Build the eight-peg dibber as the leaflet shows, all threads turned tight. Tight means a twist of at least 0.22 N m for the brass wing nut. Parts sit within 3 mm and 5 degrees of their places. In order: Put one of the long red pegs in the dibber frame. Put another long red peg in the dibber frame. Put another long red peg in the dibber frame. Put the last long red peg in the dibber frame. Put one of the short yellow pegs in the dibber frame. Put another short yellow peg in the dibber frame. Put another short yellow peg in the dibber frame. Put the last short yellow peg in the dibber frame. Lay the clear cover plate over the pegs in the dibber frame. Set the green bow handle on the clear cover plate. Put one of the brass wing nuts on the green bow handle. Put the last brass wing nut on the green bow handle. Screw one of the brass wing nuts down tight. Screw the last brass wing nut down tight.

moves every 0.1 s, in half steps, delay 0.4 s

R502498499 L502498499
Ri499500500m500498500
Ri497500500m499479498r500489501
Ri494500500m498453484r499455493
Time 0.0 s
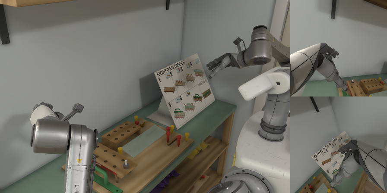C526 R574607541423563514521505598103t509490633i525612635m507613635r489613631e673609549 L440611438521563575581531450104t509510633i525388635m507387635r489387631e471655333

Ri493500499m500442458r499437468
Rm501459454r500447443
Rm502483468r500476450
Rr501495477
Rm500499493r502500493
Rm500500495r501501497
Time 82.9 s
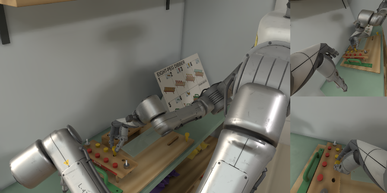C526 R475664475473594477436500577004t516537634i517567635m507548568r489546560e579630515 L449633410506593535511534407104t509510633i525388635m507387635r489387631e513617318

R504502501t500499500i500501500m500499500r500499500
R504500501m500499501r500499500
R504498501t500499500
R503490503t500498500i500501500
R509480504t499496500i500503500
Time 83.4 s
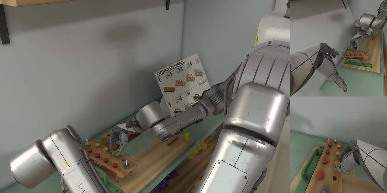C526 R475668475473594477436500577005t516536634i517567635m507548568r489547560e579630515 L449633410506593535511534407104t509510633i525388635m507387635r489387631e513617318

R527474515500502500500t499494500i500505500m500500502r500499503
R550476524500504500500i500503500m500500506r500499506
R573488538500506498500m500499508r500499506e556502534
R587500548500506498500m499500507r500499506e573500540
R595506552500506498500i499500500m499500502r500499505e585500539
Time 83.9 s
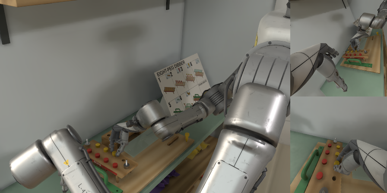C526 R476665476473594477436500577010t516533634i517571636m507547569r489546561e581630516 L449633410506593535511534407104t509510633i525388635m507387635r489387631e513617318

R597508550502506499500m500500502e588498536
R595506550502506499500m500500502r500500502e589492534
R595506550500508498500e591486530
R595508552501508496500m500501502e594480529
R595508552501506496500e594476529
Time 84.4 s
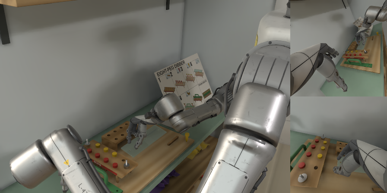C526 R497664488473594479441500580015t515529634i517573636m507547577r489543570e602631526 L449633410506593535511535407104t509510633i525388635m507387635r489387631e513617318

R595508552500506498500e596470527
R595508552502508499500e597462525
R595506552502508499500e595454523
R595506550500506498500e594448520
R593506549500506498500e590442520
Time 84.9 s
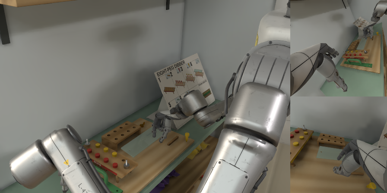C526 R522666502473595482446501584015t515529634i516573636m507547580r489544571e629625535 L449633410506593535511535407104t509510633i525388635m507387635r489387631e513617318

R588506546502508499500e581440515
R570506535
R548504524500504498500
R524502512500502498500
R507500504
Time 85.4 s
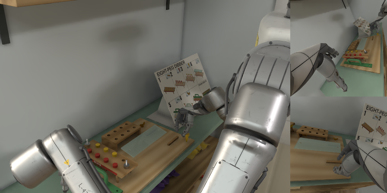C526 R547668516474595485451500587015t515529634i516573636m507547580r489544571e654610540 L449633410506593535511534407104t509510633i525388635m507387635r489387631e513617318

hold
hold
hold
hold
hold
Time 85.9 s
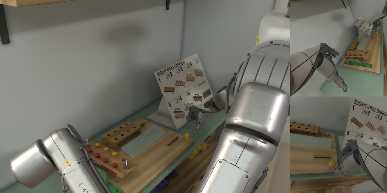C526 R556669520474596486453500588015t515529634i516573636m507547580r489544571e660605541 L449633411506593535511534407104t509510633i525388635m507387635r489387631e513617318

R500498498
R500500498
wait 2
R502498499
hold
R499500498
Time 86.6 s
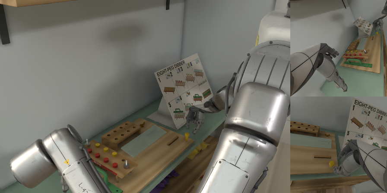C526 R555669520474596486453500588015t515529634i516573636m507547580r489544571e659606541 L449633411506593535511534407104t509510633i525388635m507387635r489387631e513617318

R493504494
R489510493
R484516490
R486514490
R493510494
R497504497t500503500i500496500
R500502498t501505500i501494500
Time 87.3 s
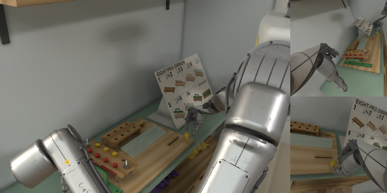C526 R553671519474596486453500588015t515529634i516573636m507547580r489544571e657609539 L449633410506593535511534407104t509510633i525388635m507387635r489387631e513617318

hold
Rt500504500i500494500
Rt501503500i500495500
Rt500501500
R499494498t500504499i501496498
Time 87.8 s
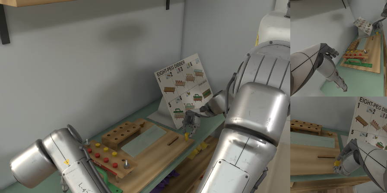C526 R551673518474596486453500588009t516532634i517569636m507547580r489544571e656611538 L449633410506593535511534407104t509510633i525388635m507387635r489387631e513617318

R495486495t500508497i501492497m500500497r500500497
R479476485500498500500t501512496i502489496e472512506
R455472466500496500500t501511497m500500496r500500497e446532501
R432474451500494500500t501511497m500500497r500500497e422550490
R418476439500492500500t500510498m500500497r500500497e404558479
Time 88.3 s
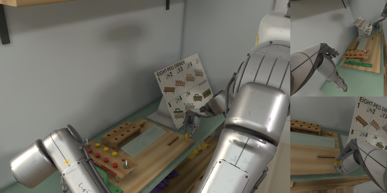C526 R551672518474596486453500588006t516534634i517565635m507547580r489544571e655611538 L449633410506593535511534407104t509510633i525388635m507387635r489387631e513617318

R411478435500492500500t500510497m500500497r500500497e393556474
R411480433500492500500t500510497m500500497r500501497e388550471
R411480433500492500500t500511497m500500497r500501497e388542469
R411480433500492500500t500510497m500500497r500501497e389534465
R413478436500492500500t500510497m500500497e390524463
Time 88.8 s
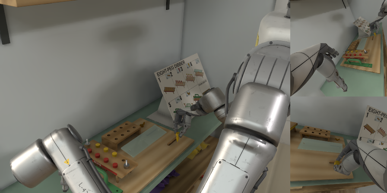C526 R535666506475596485449500586005t516535634i517565635m507548574r489544566e634624535 L449633411506593535511534407104t509510633i525388635m507387635r489387631e513617318

R413478436500492502500t500510497m500500497r500501498e394516462
R413480436500492502500t501510497m500501498e394510460
R412480438500492502500t501510497r499502499e397504459
R416482439500492500500t501510497e403498458
R419484442500492500500t501510497e411492458
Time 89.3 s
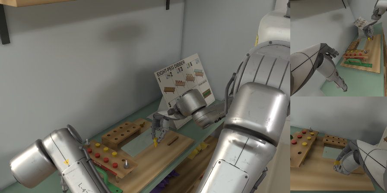C526 R510661488477596483443500582005t516535634i517565635m507548570r489545561e604632525 L449633410506593535511534407104t509510633i525388635m507387635r489387631e513617318

R437492454500492502500e434492468
R463500473e464496479
R486506488e486498490
hold
hold
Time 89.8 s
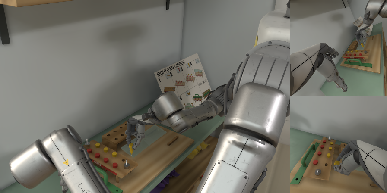C526 R487657471478596482437500578005t516535634i517565635m507549568r488547560e580631513 L449633410506593535511534407104t509510633i525388635m507387635r489387631e513617318

hold
hold
hold
hold
hold
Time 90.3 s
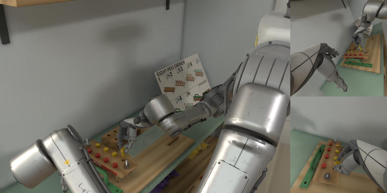C526 R484658468477596482436500577005t516535634i517565635m507549568r488547560e578631512 L449633410506593535511534407104t509510633i525388635m507387635r489387631e513617318

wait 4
R504510501
R504522501
R504536501
R504542501
R503532503
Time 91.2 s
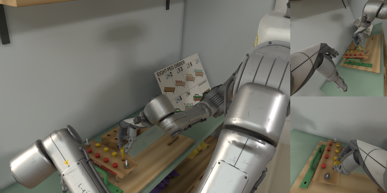C526 R483658468477596481436500577005t516535634i517565635m507549568r488547560e579631512 L449633410506593535511534407104t509510633i525388635m507387635r489387631e513617318

R503518503t501508498i501492498
R502506500t500503499i500497499
R502502500t500499500i500501500
hold
R504496501t500499500i500501500
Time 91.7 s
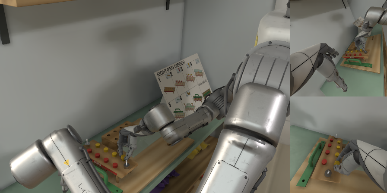C526 R484667468477596482436500577005t516535634i517565635m507549568r488547560e582633511 L449633410506593535511534407104t509510633i525388635m507387635r489387631e513617318

R504484501t500499500e490494506
R503470503500500498500
R506468518500494492500
R512478538501490486500
R517500560503484478500
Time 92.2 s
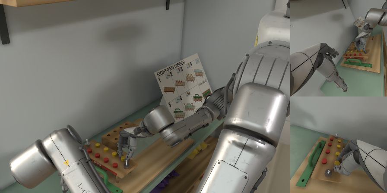C526 R484667468477596481436500577008t516533634i517567636m507549568r488547560e581633511 L449633410506593535511534407104t509510633i525388635m507387635r489387631e513617318

R519520575505480470500e498466559
R520528579506478468500i500501500m500500502r500499502e496462561
R521528577505480470500m500498504r500499505e495464554
R518524562504484476500i499501500m500498508r500499506e496470540
R513516542504488482500m499500505r500499506
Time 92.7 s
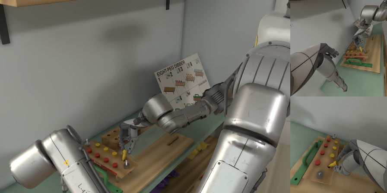C526 R487664478492598482430507571009t516533634i517567636m507549568r488547560e581627521 L449633410506593535511535407104t509510633i525388635m507387635r489387631e513617318

R507506520502494490500m499500504r501499505
R504500507m500500502r501498504
Rm500500502r500498503
Rm500500502r500499502
Rm500500502
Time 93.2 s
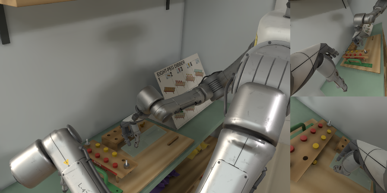C526 R491671494516598487423521560009t516533634i516568636m507547575r489545567e580621531 L449633410506593535511534407104t509510633i525388635m507387635r489387631e513617318

Rm500500502
Rm500500502
Rm500500502
hold
R502506500
R502514500
R502522500
R502528500
